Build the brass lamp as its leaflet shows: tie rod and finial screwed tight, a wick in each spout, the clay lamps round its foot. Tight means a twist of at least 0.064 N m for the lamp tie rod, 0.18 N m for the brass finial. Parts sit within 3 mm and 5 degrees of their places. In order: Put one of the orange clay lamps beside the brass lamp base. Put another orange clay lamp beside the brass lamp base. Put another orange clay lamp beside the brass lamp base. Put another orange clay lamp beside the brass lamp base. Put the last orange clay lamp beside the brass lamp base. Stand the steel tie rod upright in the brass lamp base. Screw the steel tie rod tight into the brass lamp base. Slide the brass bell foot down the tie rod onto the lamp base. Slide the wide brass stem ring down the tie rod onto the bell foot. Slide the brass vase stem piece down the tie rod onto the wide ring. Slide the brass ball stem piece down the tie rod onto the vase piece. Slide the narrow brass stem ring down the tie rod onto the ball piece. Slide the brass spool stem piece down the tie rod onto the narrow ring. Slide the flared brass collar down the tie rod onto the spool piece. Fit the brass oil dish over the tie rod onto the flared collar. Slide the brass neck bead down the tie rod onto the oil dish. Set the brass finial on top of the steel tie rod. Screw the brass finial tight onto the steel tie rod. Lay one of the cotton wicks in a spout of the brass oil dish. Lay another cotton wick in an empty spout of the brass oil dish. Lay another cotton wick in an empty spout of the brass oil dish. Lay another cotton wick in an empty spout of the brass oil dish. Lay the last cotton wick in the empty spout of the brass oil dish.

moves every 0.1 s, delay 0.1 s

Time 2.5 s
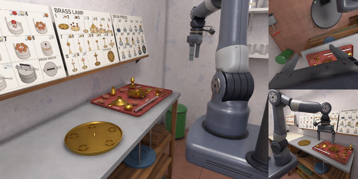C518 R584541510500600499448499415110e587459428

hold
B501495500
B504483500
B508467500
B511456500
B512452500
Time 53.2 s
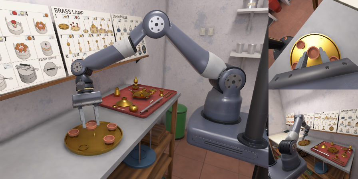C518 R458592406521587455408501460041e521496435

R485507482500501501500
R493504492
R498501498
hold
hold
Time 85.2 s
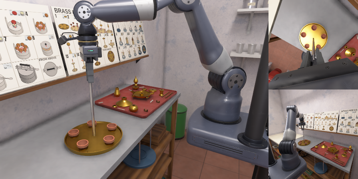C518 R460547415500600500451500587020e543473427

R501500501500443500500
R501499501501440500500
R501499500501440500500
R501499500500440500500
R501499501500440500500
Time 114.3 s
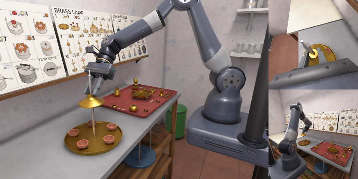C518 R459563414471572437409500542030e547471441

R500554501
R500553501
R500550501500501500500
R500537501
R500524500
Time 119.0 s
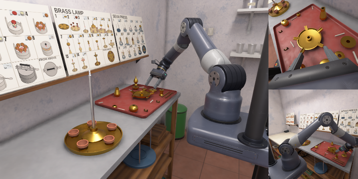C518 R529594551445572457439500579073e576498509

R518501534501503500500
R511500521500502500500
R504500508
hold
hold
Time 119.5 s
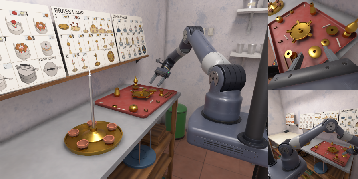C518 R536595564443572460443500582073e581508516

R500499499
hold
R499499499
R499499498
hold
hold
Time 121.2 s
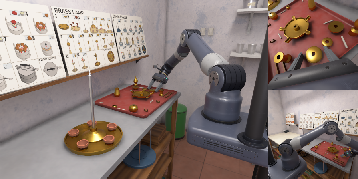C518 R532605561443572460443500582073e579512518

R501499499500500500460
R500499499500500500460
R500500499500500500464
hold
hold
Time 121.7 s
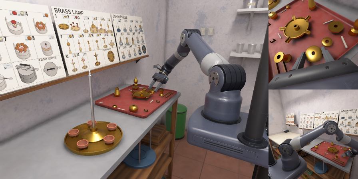C518 R532605561443572460443500582056e579512517

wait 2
R500491498
R498481495
R493469486
R488462474
R482464460500499500500
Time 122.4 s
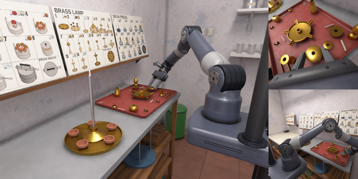C518 R530596557443572460443500582056e578501511

R477470451500498500500
R475474447
R475474447
R475474446499499500500
R476475447499498500500
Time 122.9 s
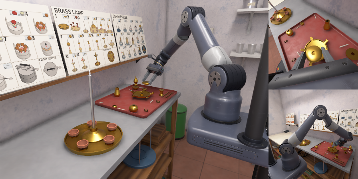C518 R518582534444572460442500581056e573484496

R475474446500498501500
R475474447500498501500
R475474447
R475475448
R476475449500499500500
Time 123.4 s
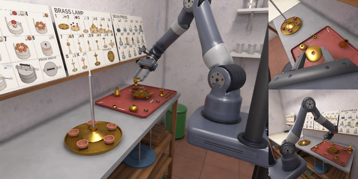C518 R504568505445572458439500580056e571469475

R476474449499498500500
R475473447
R476475448500499501500
R476475448500499501500
R475473447
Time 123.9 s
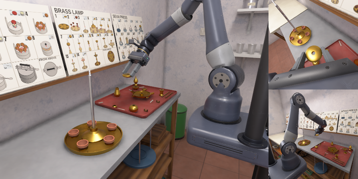C518 R489554473446572457438500578056e574461452

R475474448499499501500
R475474448499498501500
R475474449
R475474449500499500500
R476474450
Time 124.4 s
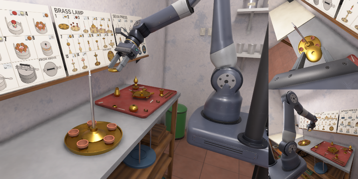C518 R476542447447572456436500577056e576459444

R479477456499499501500
R484482467499499501500
R490488480
R496494492
hold
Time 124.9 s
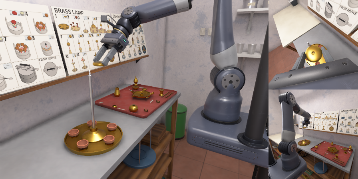C518 R466532426448572455435500576056e575459439

hold
hold
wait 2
R501499502
hold
hold
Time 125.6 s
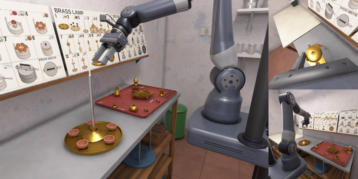C518 R466532426447572455435500576056e575459439

hold
R497499494
R492499486
R488500477
R485501473
R489507480
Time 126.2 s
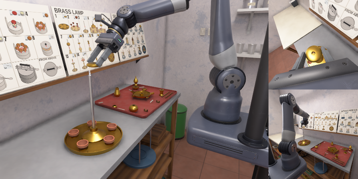C518 R461532418448572455435500576056e572459438

R495515491
R499521498
R501527500
R501538501
R501547501
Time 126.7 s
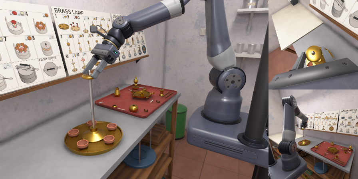C518 R459544414447572455435500576056e566461437

R501553501
R501553501
R500552500
R500553500
R500551500
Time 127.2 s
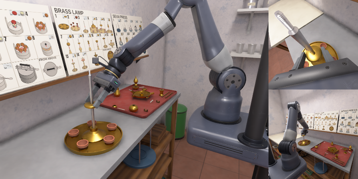C518 R459573414448572455435500576056e551468438

R500549501
R500535501
R500522500
R500509500
hold
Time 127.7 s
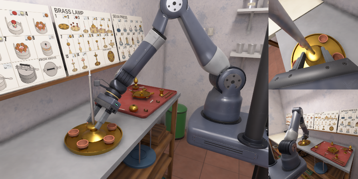C518 R459593414448572455435500576056e536479438

hold
R499499500500500501515
hold
R501500500
hold
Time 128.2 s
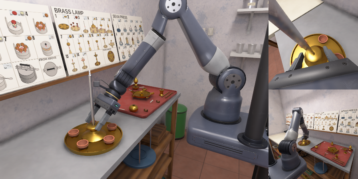C518 R459593414447572455435499576071e536479438

R502498501
R505493504
R510488509
R515482521499502500500
R517479534499504500500
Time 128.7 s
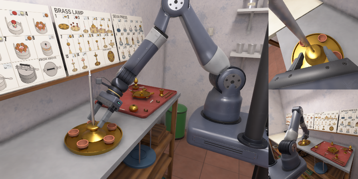C518 R461590417447572455435500576071e538477439

R514485546500508501500
R509493555500512501487
R506498560499514501500
R505500562499515501500
R505501563499515502500
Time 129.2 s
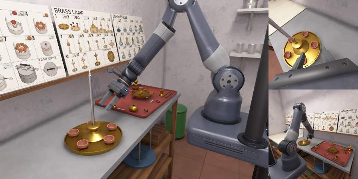C518 R467585448437570467454500589058e548472452

R505501562500515502500
R505501561500514501500
R505500562500514501500
R505500562500515502500
R505500562500515502500
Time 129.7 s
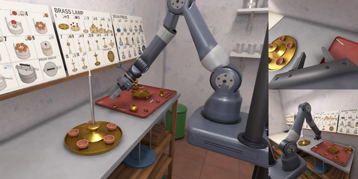C518 R470585483428568485480500598058e551474465

R505500562500515502500
R506500563500515501500
R506500563501515501500
R506500562501515502500
R506500558500514502500
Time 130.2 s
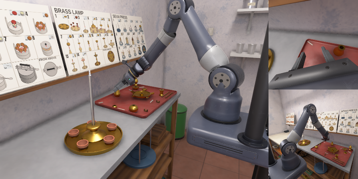C518 R472586517425566506507500600058e553479477

R505500553500513501500
R504499539501510501500
R503499524501506501500
R502499510
R501499503500501500500
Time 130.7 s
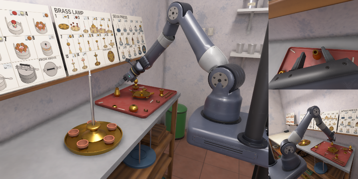C518 R474586535425564517522500598058e554483483

hold
hold
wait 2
R500499498
hold
hold
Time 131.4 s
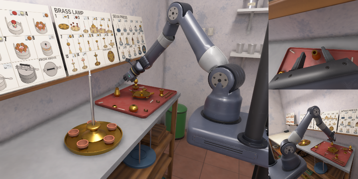C518 R474586535426564517522500597058e554483483

R501500499
hold
hold
R499505501
R497512502
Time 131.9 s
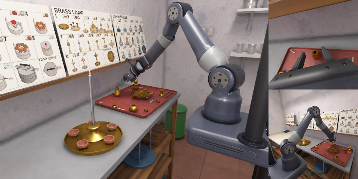C518 R474586535426564517523500597058e554483483

R494520502
R493524502
R496523502
R499520501
R500516500
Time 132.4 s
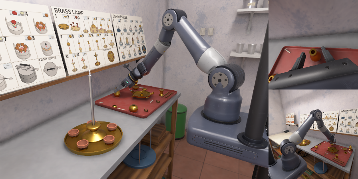C518 R471597536426565517522500597058e548490488

R500512500
R501506500
hold
hold
R501499499500500500460
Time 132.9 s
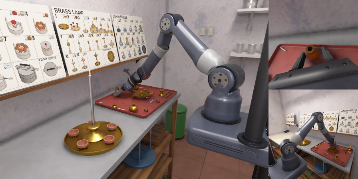C518 R471603536425564517522500597058e546494490

R501499499500500500460
R500499500501500500460
R500499500501500501464
hold
hold
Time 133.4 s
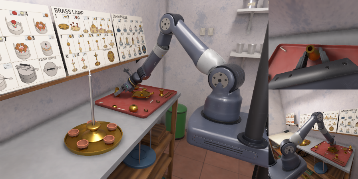C518 R471603536425564518523500597040e546494490

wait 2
R501492499
R501482496499499500500
R499467487500497500500
R498458476500494500500
R496459462500490500500
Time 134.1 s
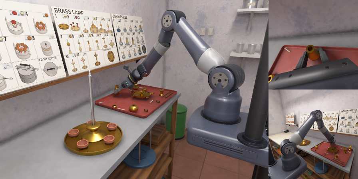C518 R471593532425564515519500598040e550485484

R494464452500487500500
R493465446500486500500
R494466446500486500500
R494466446500486501500
R494465445500485501500
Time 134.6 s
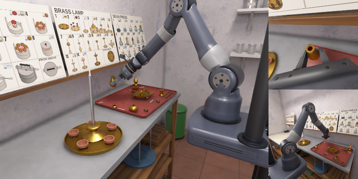C518 R467574506424565497496500600040e556472468

R494464444500485500500
R494465446499485500500
R495465445499485500500
R495466447500486501500
R495465445500485501500
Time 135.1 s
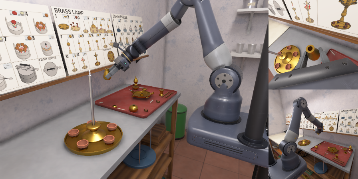C518 R464558479427565478471500596040e562466456

R495465446500485500500
R495466448499486500500
R495465447499486501500
R496467450500487501500
R497469454500487501500
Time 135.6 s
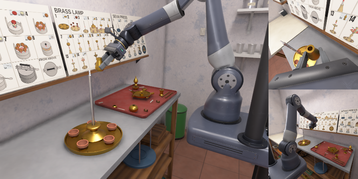C518 R460540450435565459447500585040e568461446

R498477466499490500500
R499486480499494500500
R500492492
R500496498
hold
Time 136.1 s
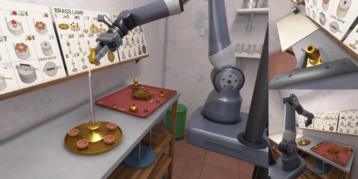C518 R459530433442565450435500576040e569461442

hold
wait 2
R502498501
R502498502
hold
hold
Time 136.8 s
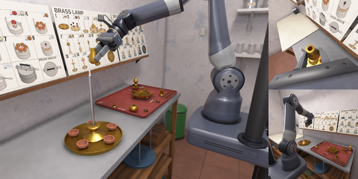C518 R459530434442564450435500576040e569461442

hold
R501499492
R501499481
R501499469
R501500462
R502503464
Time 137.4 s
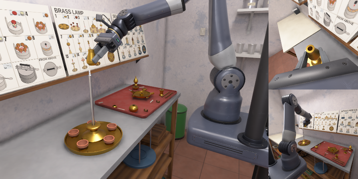C518 R458530424442564450435500576040e570460440

R502507473
R501512486
R501519496
R501530501
R501542501
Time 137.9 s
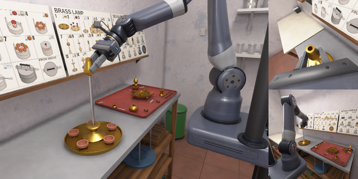C518 R458538414442564450435500576040e569461437

R500550501
R501554501
R501555501
R501555501
R501553501
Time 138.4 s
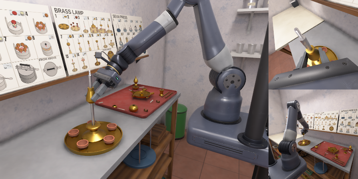C518 R458570414442565450435500576039e550469439

R501550501
R501539501500500501500
R501524501
R501509501
R501502501
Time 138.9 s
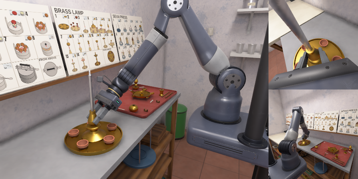C518 R458588414442564450435500576039e538477440

hold
hold
R501499501500500500500
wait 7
R501499501500500500517
hold
hold
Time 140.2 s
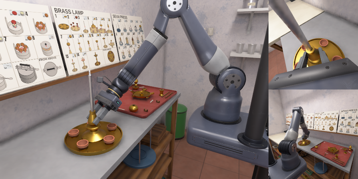C518 R458588414442564449435500576044e537478440

R501499500
R502498501
R506495504
R511490509
R519484519501500500500
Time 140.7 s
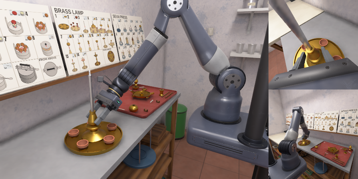C518 R459587415442564450435500576056e538477440

R526483529
R530492539
R531501546500500500510
R531507548
R531510549
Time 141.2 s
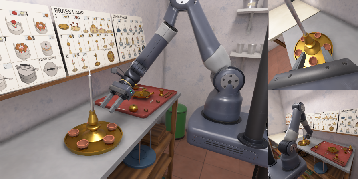C518 R474582434442564450435499576060e549471452

R531512551
R532512552
R531511550
R531511549
R529511548
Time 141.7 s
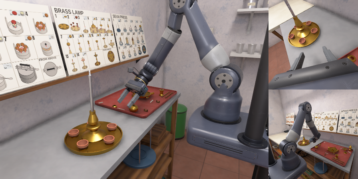C518 R489588459442564450435500576066e553473466

R526510542
R519507530
R511504518
R505502508
R502501503
